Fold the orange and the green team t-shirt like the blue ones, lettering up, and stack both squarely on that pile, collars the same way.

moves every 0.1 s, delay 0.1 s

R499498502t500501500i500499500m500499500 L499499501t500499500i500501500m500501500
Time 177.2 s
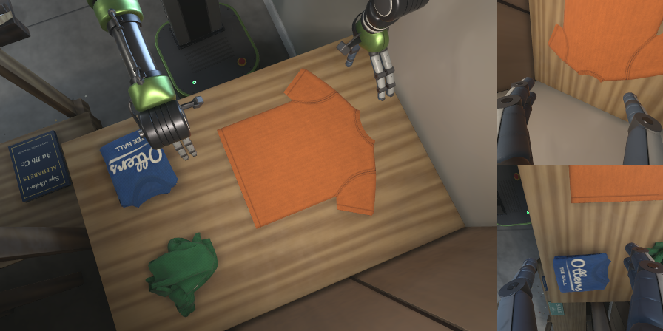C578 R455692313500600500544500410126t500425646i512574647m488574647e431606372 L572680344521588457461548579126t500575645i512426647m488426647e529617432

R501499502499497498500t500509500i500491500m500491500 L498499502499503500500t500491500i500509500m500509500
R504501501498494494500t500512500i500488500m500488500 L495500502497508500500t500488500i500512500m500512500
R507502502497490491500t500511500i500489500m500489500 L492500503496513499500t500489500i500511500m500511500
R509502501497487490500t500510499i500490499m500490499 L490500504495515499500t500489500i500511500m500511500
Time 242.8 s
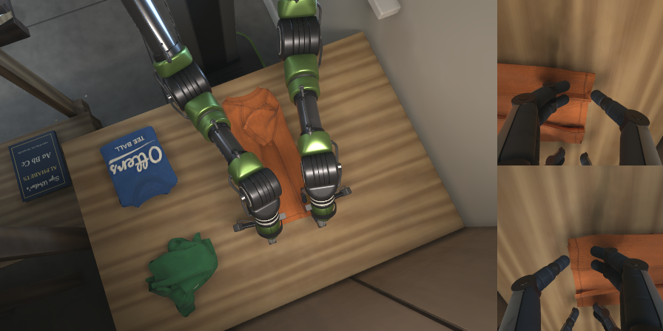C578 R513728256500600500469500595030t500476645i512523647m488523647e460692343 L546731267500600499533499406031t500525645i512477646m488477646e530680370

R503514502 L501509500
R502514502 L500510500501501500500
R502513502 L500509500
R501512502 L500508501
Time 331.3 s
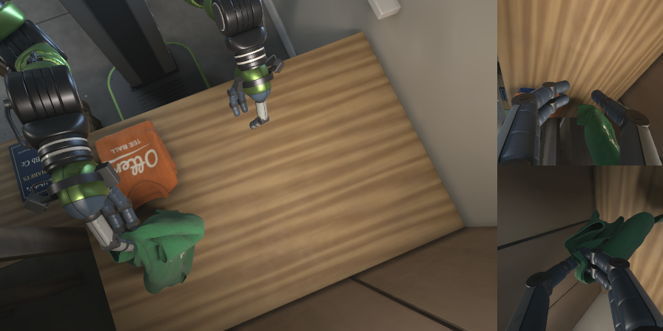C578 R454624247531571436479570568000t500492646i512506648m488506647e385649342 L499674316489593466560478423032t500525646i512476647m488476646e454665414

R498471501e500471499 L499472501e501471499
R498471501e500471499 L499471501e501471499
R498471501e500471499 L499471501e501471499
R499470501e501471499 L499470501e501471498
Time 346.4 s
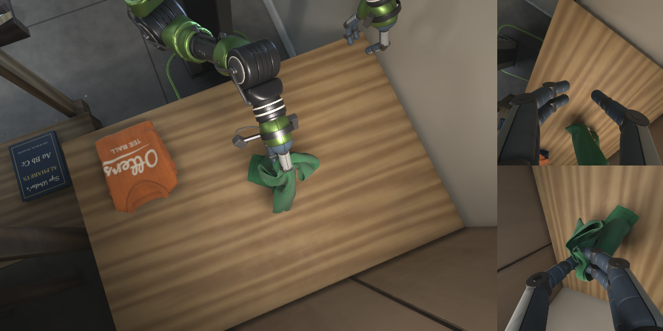C578 R520675288519591462466542584000t500492646i512506648m488506647e447672375 L572683368503600495573495432032t500525646i512476647m488476646e522679443

R521527512
R521526512502499501500
R521527512502499501500
R521526512503498502500
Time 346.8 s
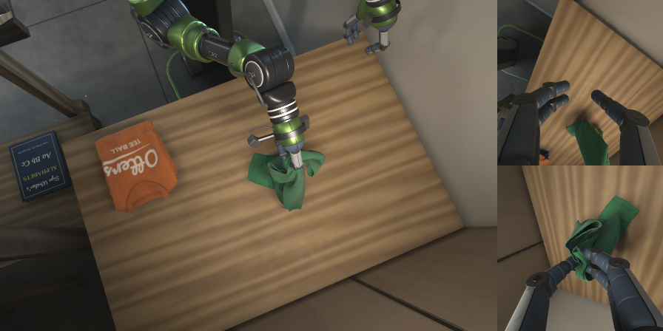C578 R527684292517592465465539585000t500492646i512506648m488506647e449672376 L572683368502600495573495432032t500525646i512476647m488476646e522679443

R521526512
R521526512503498502500
R521526513
R522525513503499501500
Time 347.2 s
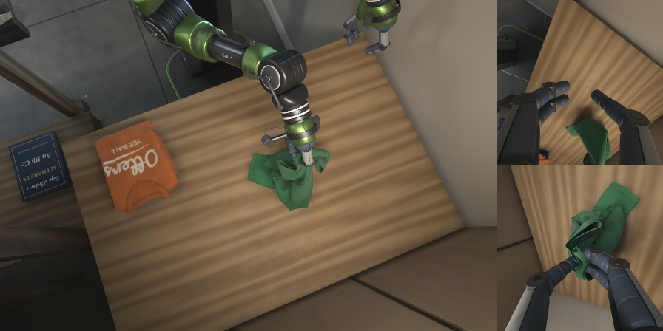C578 R534693295516593468462536585000t500492646i512506648m488506647e452671377 L572683368502600495573495432032t500525646i512476647m488476646e522679443

R521524512503499501500
R521523512503499502500
R520523511
R520523512502498501500
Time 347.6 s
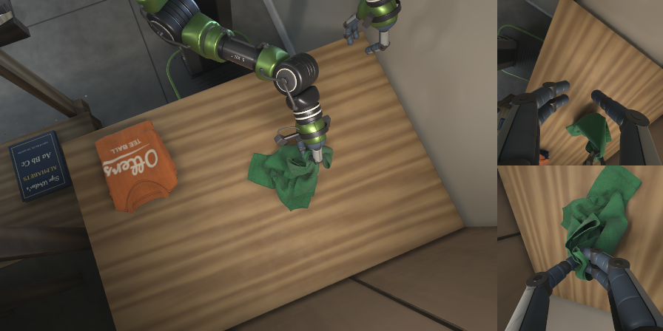C578 R541701299514595471461532586000t500492646i512506648m488506647e456670377 L572683368502600495573495432032t500525646i512476647m488476646e522679443

R519522511502498501500
R519521511502498501500
R519520512501498501500
R519520512501498501500
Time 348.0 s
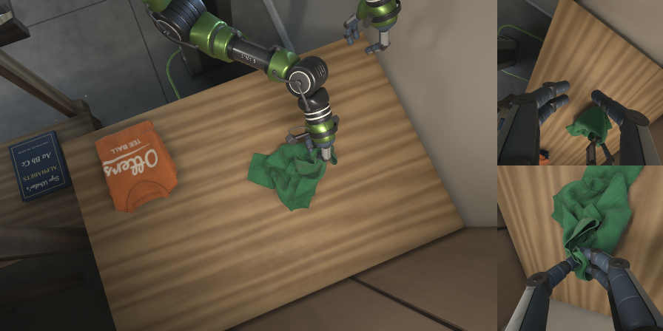C578 R548708303513596473459530586000t500492646i512506648m488506647e459668377 L572683368502600495573495432032t500525646i512476647m488476646e522679443

R518519511501498501500
R518519511502498501500
R517518511502498501500
R517518510 L499499500
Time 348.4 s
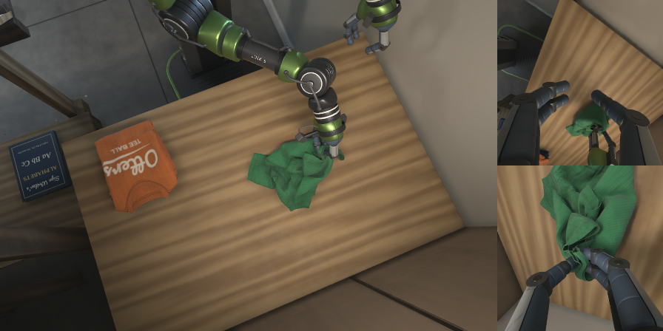C578 R554715306512596475456528586000t500492646i512506648m488506647e464666376 L572683368502600495573495432032t500525646i512476647m488476646e522679443

R516517510501498501500
R512511508
hold
R501501502
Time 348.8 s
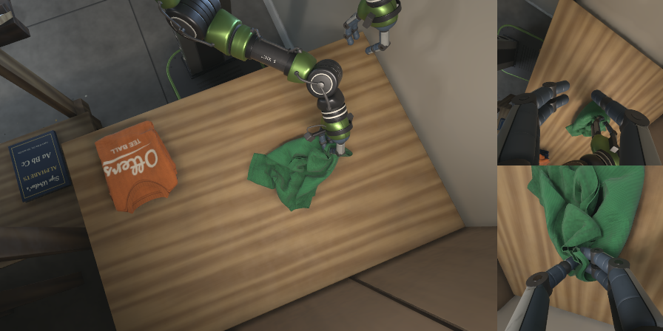C578 R559720309511596476454526585000t500492646i512506648m488506647e468663376 L572683368502600495573495432032t500525646i512476647m488476646e522679443

hold
hold
hold
hold
R498500500
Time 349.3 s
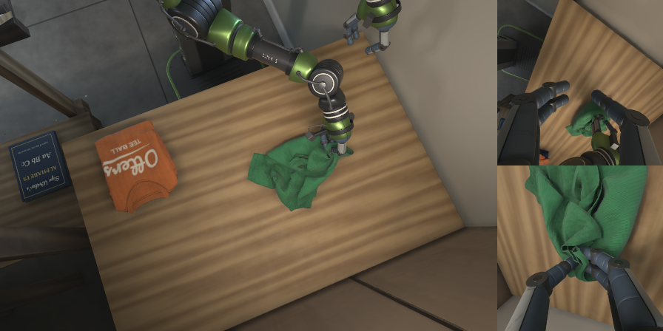C578 R560720309511597476454526585000t500492646i512506648m488506647e468663376 L572683368502600495573495432032t500525646i512476647m488476646e522679443

hold
hold
R499499500
hold
hold
R499499500
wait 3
R500503501501500500500t500521488i500483491m500484492
R502506502502500501500t500506495i500497496m500498497
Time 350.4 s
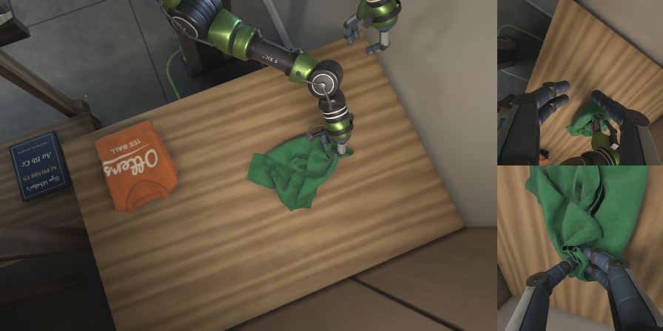C578 R559721309511597477454526585000t500492646i512506648m488506647e468663376 L572683368502600495573495432032t500525646i512476647m488476646e522679443

R503508502t500488499i500514499m500514499
R503508502502500501500t500481500i500517499m500518500
R503506502502500501500t500480501i500520500m500521500
R503503502502500501500t500489501i500512501m500512501
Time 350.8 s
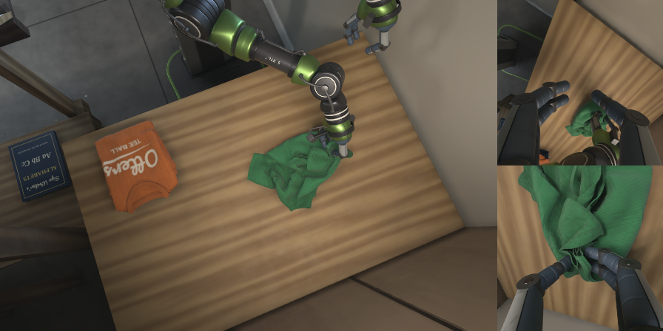C578 R561724310510597479454523586029t500476645i512521646m488522646e470662375 L572683368502600495573495432032t500525646i512476647m488476646e522679443

R502502502503500501500t500497500i500505500m500505500
R501500502
R500498501503500501500m500499500
R500495501
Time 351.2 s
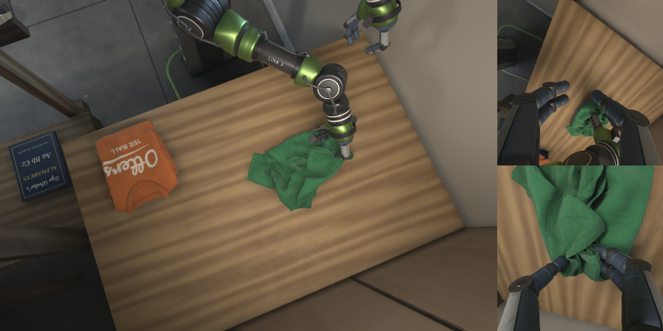C578 R562724310509598482454520586037t500472645i512526646m488526646e472660374 L572683368502600495573495432032t500525646i512476647m488476646e522679443

R500492500503500501500
R500489500503500501500
R499484500503500501500
R497480500503500501500
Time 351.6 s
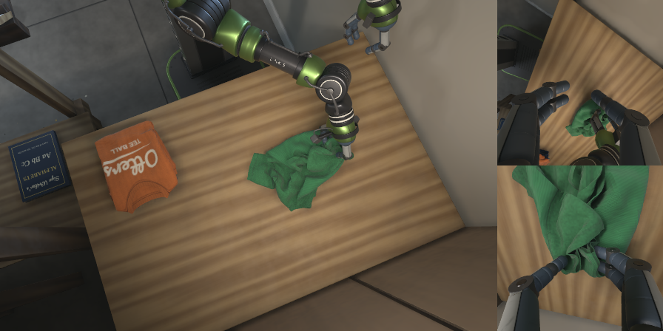C578 R562721310508599485454517587036t500473645i512526646m488526646e473659373 L572683368502600495573495432032t500525646i512476647m488476646e522679443

R495476500503500501500
R494472500503499502500
R492470500
R491469500502499502500
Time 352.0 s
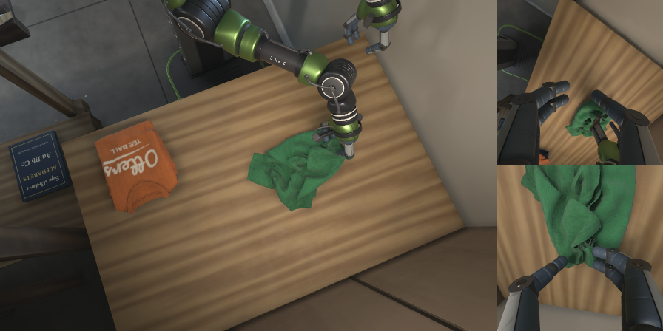C578 R561713310506599488453514587036t500473645i512526646m488526646e472659372 L572683368502600495573495432032t500525646i512476647m488476646e522679443

R489473500503499501500
R488477500503499501500
R486482499503499501500
R483486498503499502500
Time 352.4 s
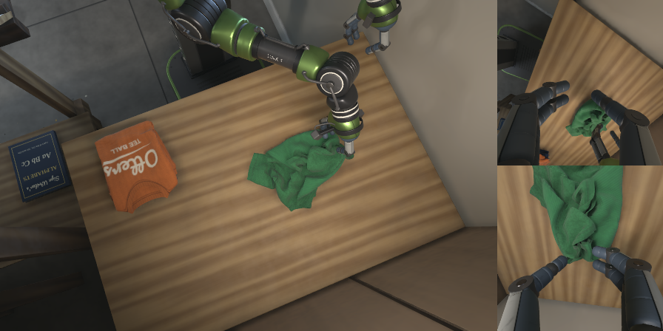C578 R557706310505599491452511587036t500473645i512526646m488526646e470660372 L572683368502600495573495432032t500525646i512476647m488476646e522679443

R478489496503499502500
R473491495503499502500
R468493494503499501500
R464493493503499501500
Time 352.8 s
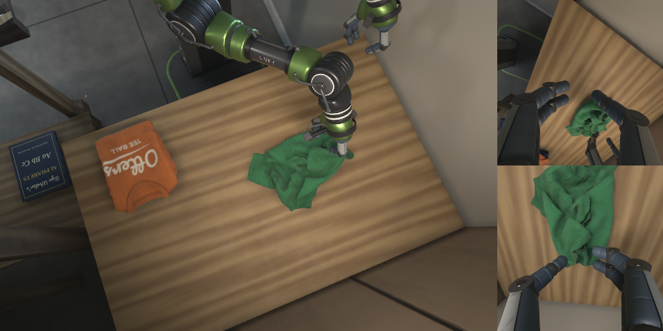C578 R550702308503600494451507587036t500473645i512526646m488526646e466663371 L572683368502600495573495432032t500525646i512476647m488476646e522679443

R461494493503499501500
R459494492503499502500
R459495492
R460495491502499502500
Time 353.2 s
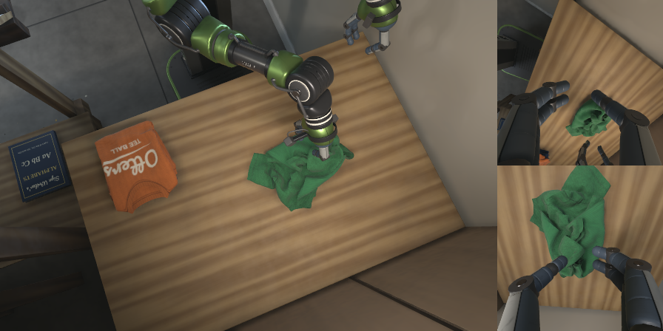C578 R537701306502600497449503586036t500473645i512526646m488526646e459667371 L572683368502600495573495432032t500525646i512476647m488476646e522679443

R461497492503499502500
R464497493
R466499493
R469500494
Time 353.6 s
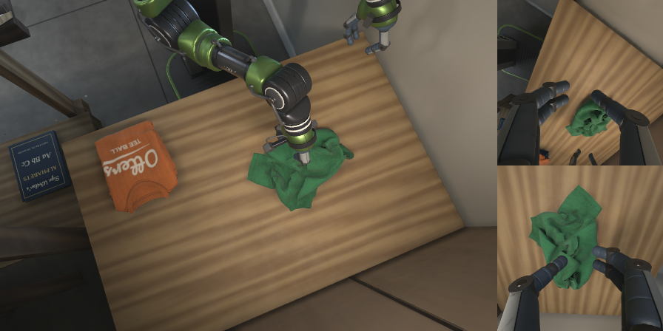C578 R526700303500600500449501586036t500473645i512526646m488526646e453669372 L572683368502600495573495432032t500525646i512476647m488476646e522679443

R470503494
R471505494
R471507494
R472508494
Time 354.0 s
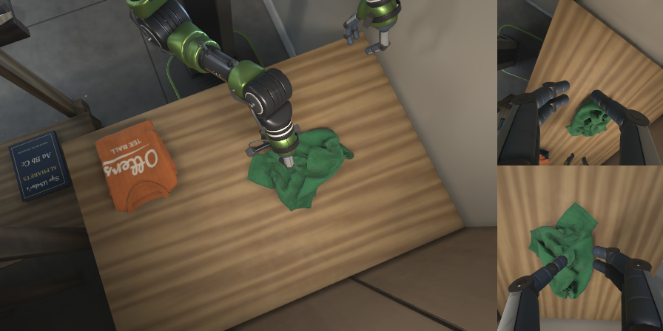C578 R517701301500600500449500586036t500473645i512526646m488526646e448672373 L572683368502600495573495432032t500525646i512476647m488476646e522679443

R473510494
R474511494
R475512495
R476512495
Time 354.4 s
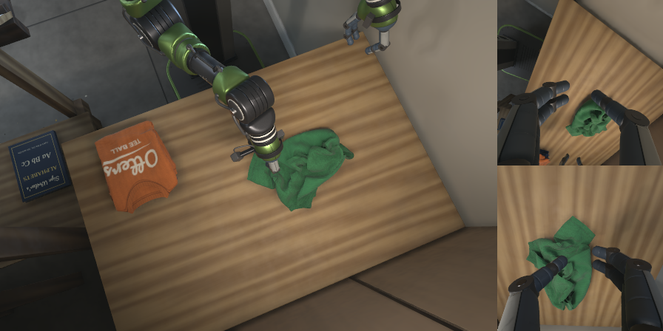C578 R508705299500600500449500586036t500473645i512526646m488526646e443674375 L572683368502600495573495432032t500525646i512476647m488476646e522679443

R483509497
hold
hold
R499500500
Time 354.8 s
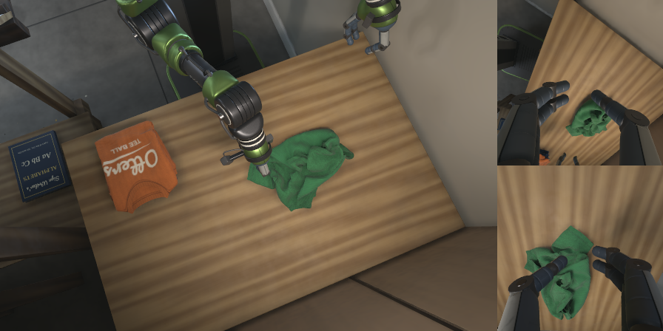C578 R504707298500600500449500586036t500473645i512526646m488526646e440674376 L572683368502600495573495432032t500525646i512476647m488476646e522679443

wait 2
R500504500
R500509498
R500515497
R500518496
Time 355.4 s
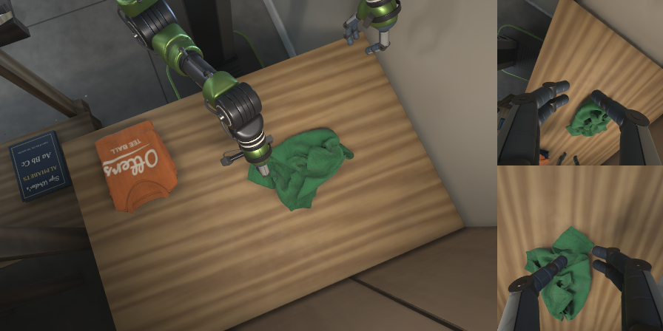C578 R504709297500600500449500586036t500473645i512526646m488526646e440674376 L572683368502600495573495432032t500525646i512476647m488476646e522679443

R501521496
R501523496
R501524496500500500500
R500524496
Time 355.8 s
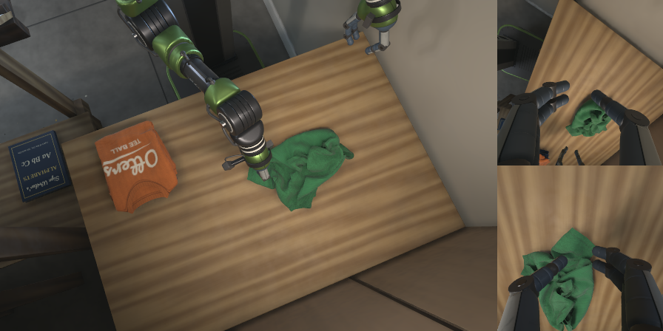C578 R505716296500600500449500586036t500473645i512526646m488526646e440674376 L572683368502600495573495432032t500525646i512476647m488476646e522679443

R500525497
R500525498
R500525498
R500524499
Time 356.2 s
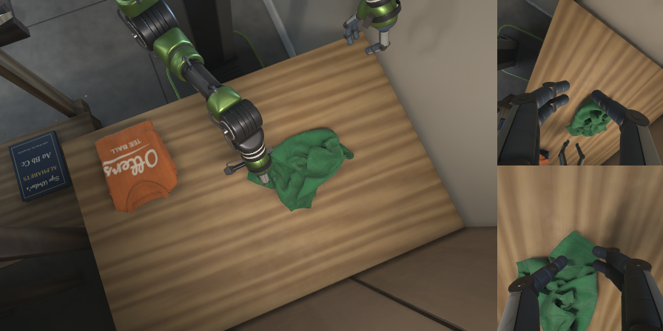C578 R505724294500600500449500586036t500473645i512526646m488526646e440674375 L572683368502600495573495432032t500525646i512476647m488476646e522679443

R500523499
R500521499
R500519500
R499516500
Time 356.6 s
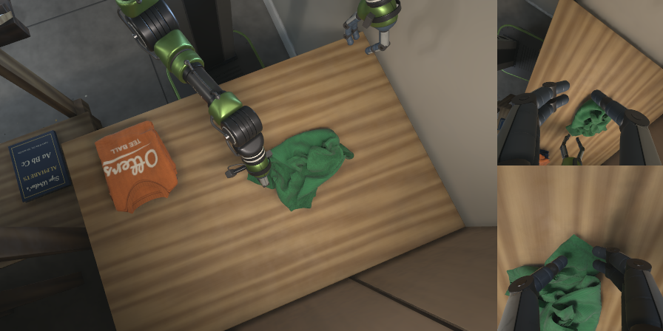C578 R505732294500600500449500586036t500473645i512526646m488526646e441674375 L572683368502600495573495432032t500525646i512476647m488476646e522679443

R499511501
hold
hold
hold
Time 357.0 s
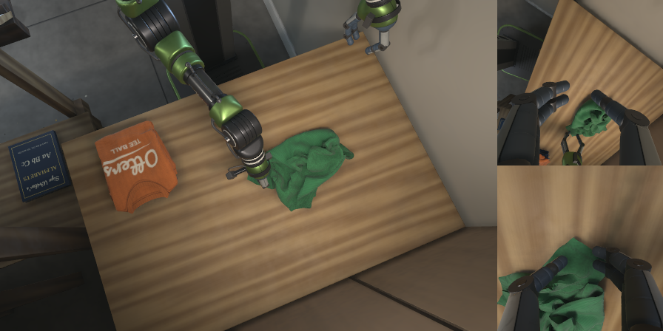C578 R505736294500600500449500586036t500473645i512526646m488526646e441674375 L572683368502600495573495432032t500525646i512476647m488476646e522679443

hold
hold
hold
R500499501
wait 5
R500500500
R500501500
R500503501
R499503501
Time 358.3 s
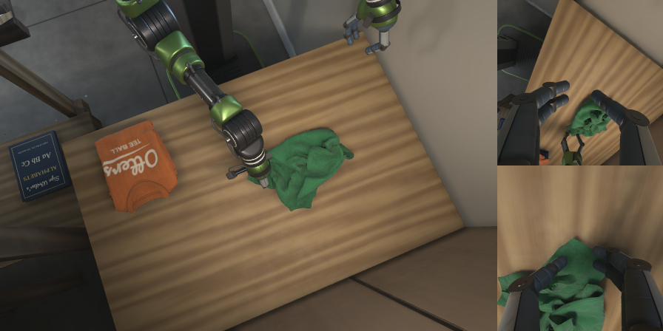C578 R505736294500600500449500586036t500473645i512526646m488526646e441674375 L572683368502600495573495432032t500525646i512476647m488476646e522679443

R499504501
R499503501
R499504501
R499503500
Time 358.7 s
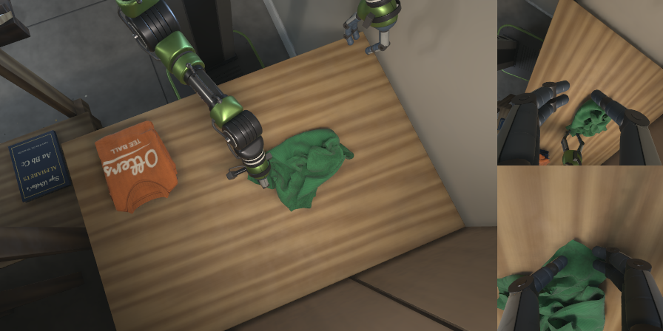C578 R505737294500600500449500586036t500473645i512526646m488526646e441674375 L572683368502600495573495432032t500525646i512476647m488476646e522679443

hold
hold
R499502501
hold
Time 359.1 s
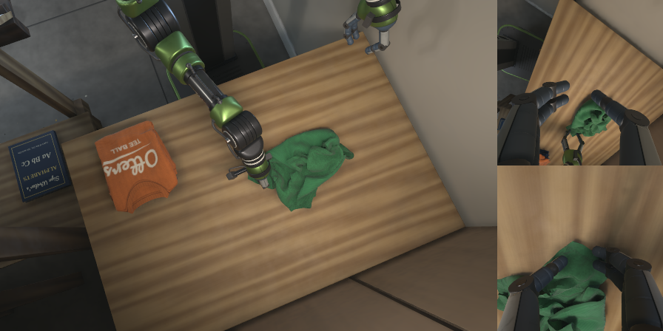C578 R505738294500600500449500586036t500473645i512526646m488526646e441674375 L572683368502600495573495432032t500525646i512476647m488476646e522679443

hold
R499502501t500504500i500496500m500496500
R500502501
Rt500504500i500496500m500496500
Rt500504500i500496500m500496500
R499503501t500504500i500496500m500496500
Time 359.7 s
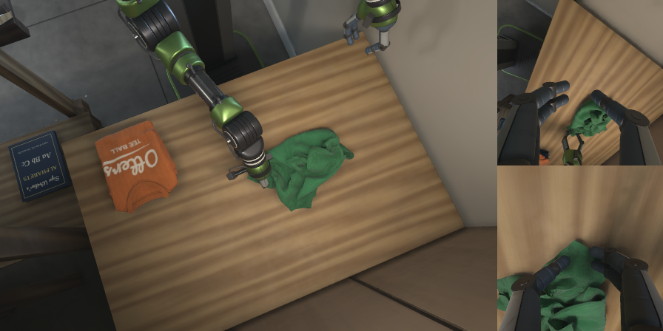C578 R506738294500600500449500586028t500477645i512522646m488523646e441674375 L572683368502600495573495432032t500525646i512476647m488476646e522679443

Rt500504500i500496500
Rt500504500i500496500m500496500
Rt500504501i500496501m500497501
Rt500504501i500496501m500497501
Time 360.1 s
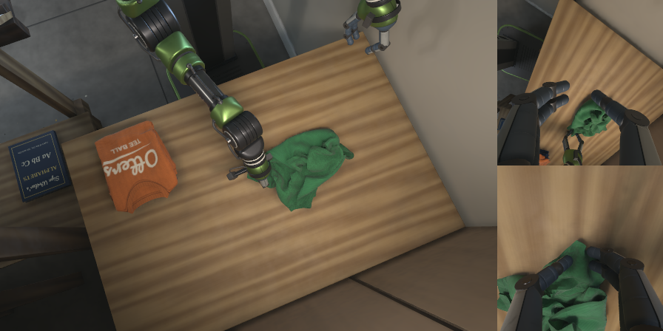C578 R506738293500600500449500586019t500482645i512517647m488519646e441674375 L572683368502600495573495432032t500525646i512476647m488476646e522679443

Rt500504500i500495500m500497501
Rt500505500i500494500m500496501
R498503502t500505500i500494499m500495500
Rt500505500i500494500m500495500
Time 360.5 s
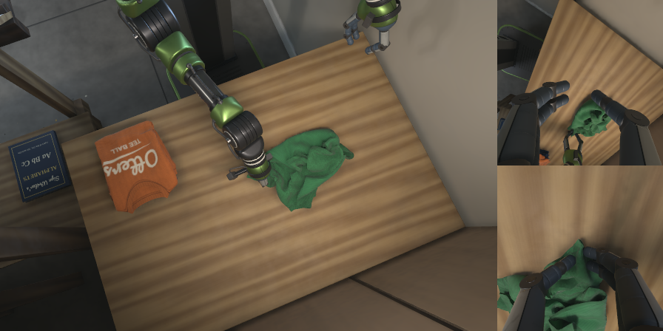C578 R506738294500600500449500586009t500487646i512511647m488514646e441674375 L572683368502600495573495432032t500525646i512476647m488476646e522679443

Rt500505500i500494500m500495500
Rt500505500i500495500m500496500
Rt500505500i500493499m500496500
Rt500500499i500493499m500495500
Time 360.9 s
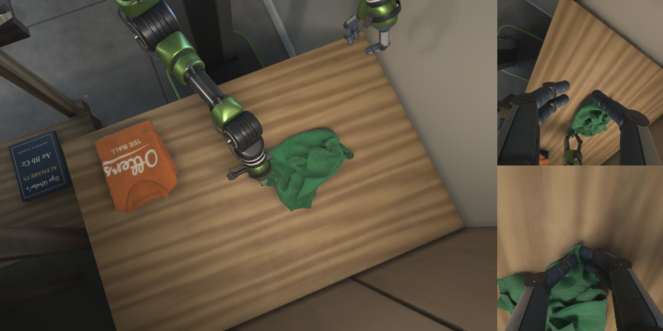C578 R506737293500600500449501586002t500490646i512507648m488511647e441674375 L572683368502600495573495432032t500525646i512476647m488476646e522679443

Rt500500499i500492499m500495500
R498503502m500494500
Rm500494500
Rt500502499m500494499
Rt500506498i500493497m500496498
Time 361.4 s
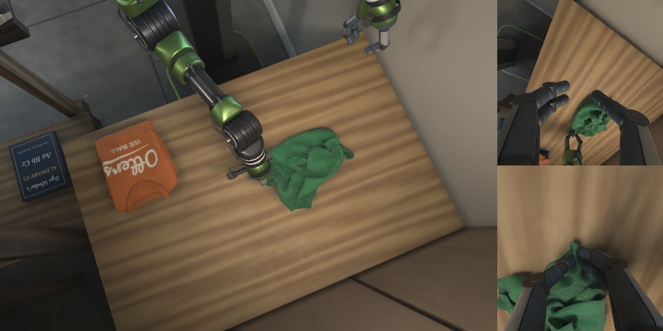C578 R506737294500600500449500586001t500487646i512504648m488506647e441674375 L572683368502600495573495432032t500525646i512476647m488476646e522679443

R499502501t500515493i500486493m500490495
Rt500523488i500480489m500484491
R499502501t500525486i500479488m500482490
R500502502t500524487
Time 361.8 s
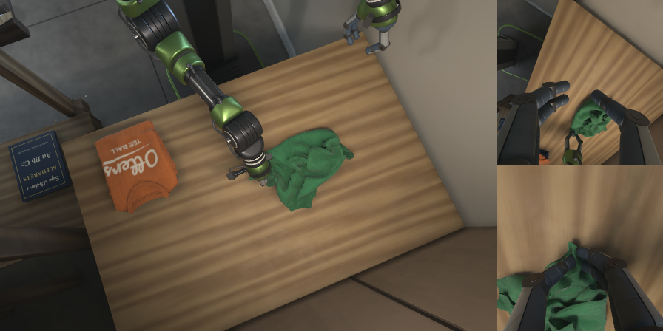C578 R506738294500600500449500586000t500488645i512503647m488505646e441674375 L572683368502600495573495432032t500525646i512476647m488476646e522679443

R500502501i500480489
Rm500483492
R501503501
hold
hold
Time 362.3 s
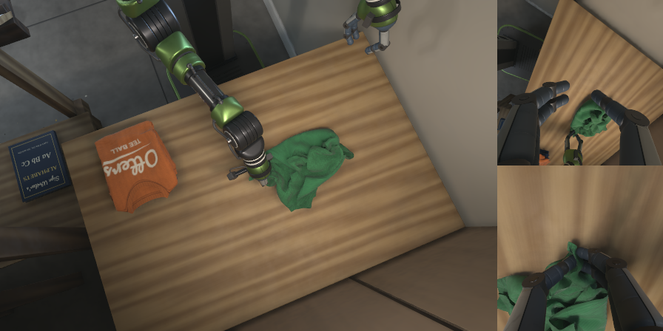C578 R506738294500600500449500586000t500489645i512503647m488505646e441674374 L572683368503600495573495432032t500525646i512476647m488476646e522679443

hold
hold
R500502502
hold
hold
hold
R499503501
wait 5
R499498502 Lt500508500i500491500m500492500
R500494502 L500499500500501501500t500514500i500486500m500486500
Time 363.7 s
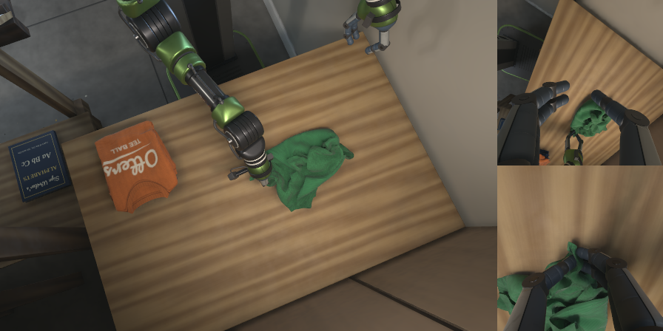C578 R506738294500600500449500586000t500489645i512503647m488505646e441674374 L572683368502600495573495432032t500526646i512476647m488476646e522679443

R501489501499500499500 L500498500i500487500
R502484501498500499500 L500497500499501502500
R502480501498501499500 L499496500
R502477501498501499500 L499496500499501501500
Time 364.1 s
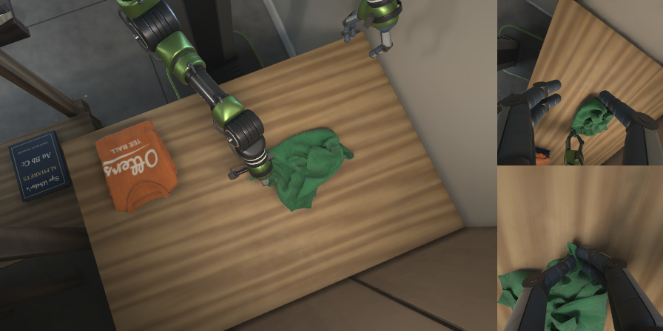C578 R507735294501600499449501586000t500489645i512503647m488504646e441674375 L572682368501600495573496431058t500539646i512463647m488463646e523679442

R503474500497502498500 L499496499499501501500
R504472500495502497500 L500497499499501501500
R505468500494502497500 L500497498
R506464500494502497500 L500497499499501501500
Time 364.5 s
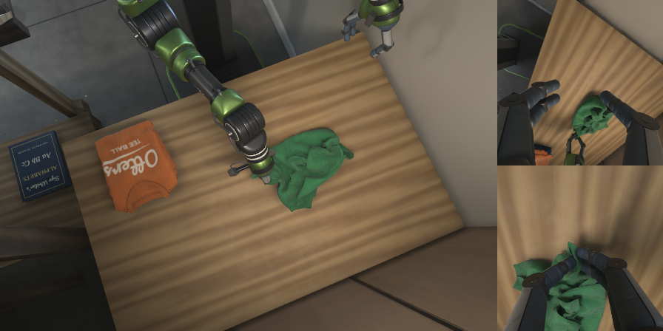C578 R508726294503600495451506587000t500489645i512503647m488504646e440675377 L572681367500600494572496431059t500539646i512462647m488462646e524679441

R506460500494503497500 L500496499
R507458500494503497500 L500496499499501502500
R508455500494503496500 L500496498
R509452500494502496500 L500496497499501502500
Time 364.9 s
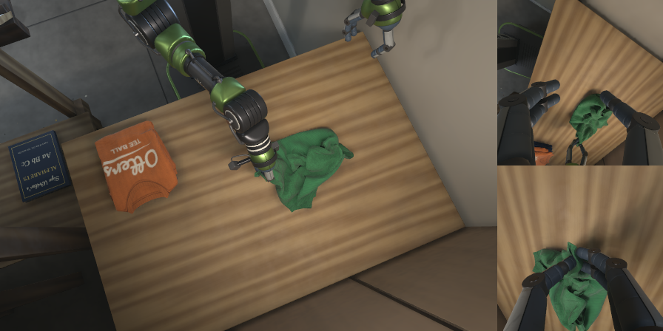C578 R510714293506599488454513588000t500489645i512503647m488504646e441675378 L572680366498600493571496430059t500539646i512462647m488462646e524679440

R508450499494503496500 L500496497
R508449498494503497500 L500495497499501501500
R507449498494503497500 L500495497497501501500
R507449497494502497500 L499495497495502502500
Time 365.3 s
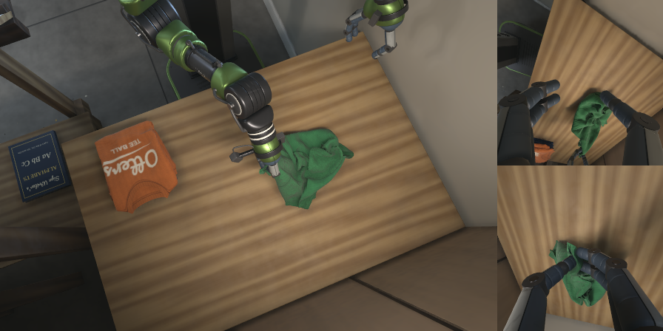C578 R513698292510598481457521588000t500489645i512503647m488504646e443674377 L572679365497600492571497429059t500539646i512462647m488462646e526679438

R506450497494502496500 L499495495493502502500
R504451497493503496500 L499494494493503502500
R503452496493503496500 L498493492492503502500
R502453496492502495500 L498493491492503502500
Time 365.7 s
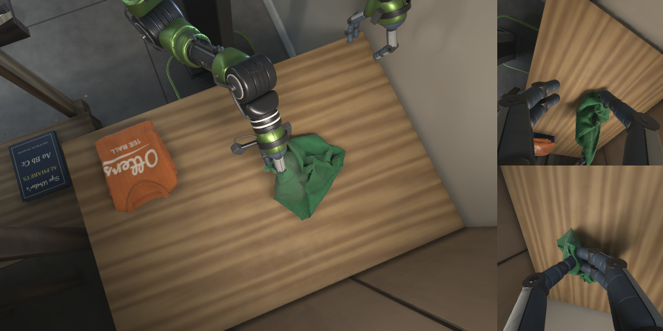C578 R516682291513596474460529587000t500489645i512503647m488504646e446672374 L572678363494599486569494428059t500539646i512462647m488462646e526679439

R502453495492502495500 L497493489492503502500
R502452495491502494500 L497492489493502502500
R502451494491502494500 L497492487492502502500
R501452494491502494500 L497491486492503502500
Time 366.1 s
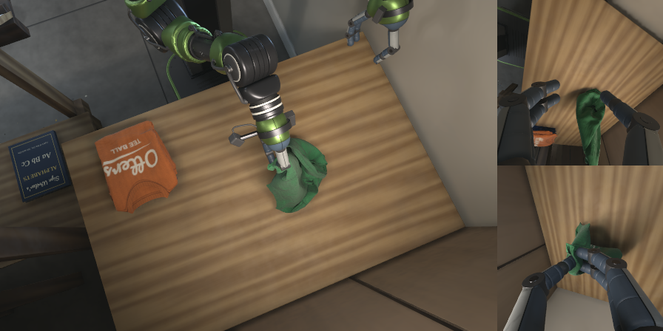C578 R517667289518592465464539585000t500489645i512502647m488504646e449671372 L572675359491597478567489427059t500539646i512462647m488462646e526679439

R501451493491502494500 L497492485492503502500
R501451494491502495500 L496491485493503502500
R501452493491502495500 L496492485493503502500
R502452493491502494500 L496491484492503502500
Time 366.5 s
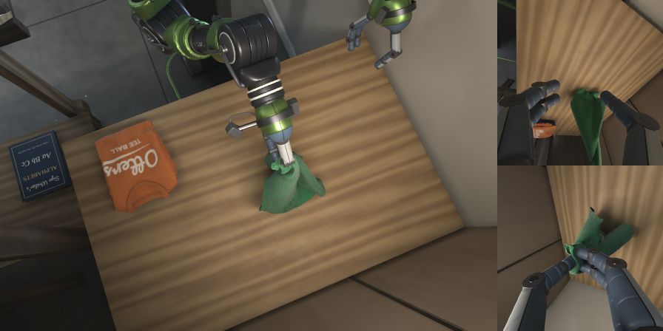C578 R518651286523587456469549581000t500489645i512502647m488504646e453668369 L571673354488595470565484426059t500539646i512462647m488462646e527678438

R502453493491502494500 L496491484492503502500
R501453494490502494500 L496491483492502502500
R501455494490502494500 L495491484492502502500
R501457494491502494500 L495491484492502502500
